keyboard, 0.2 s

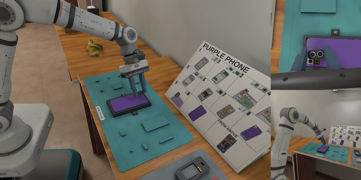R 47 457 518, 29 84 -45, -84 1 -54, 34. Base. Camera 513, 4 66 75, 100 -6 0

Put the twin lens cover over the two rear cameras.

> a1 f5 w13 e5 x2
